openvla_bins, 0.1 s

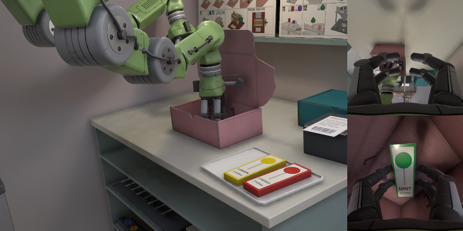R 122 27 1133, 12 95 29, -26 32 -91, 57, tips 19 -36 146, 18 36 147, -18 36 146, -18 -36 146. L 62 -169 1291, 31 95 -4, 84 -25 49, 20, tips 18 18 131, 18 -18 131, -18 -18 131, -18 18 131. Base. Camera 1273, -12 -95 -29

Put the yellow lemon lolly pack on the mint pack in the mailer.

126 113 122 128 128 128 116 128 128 128 128 128 128 128 128 128 128 128 128 128 128 128 128 128 128 40 128 128 128 128 128 128 128 128 128 128 128 128 128 128 128
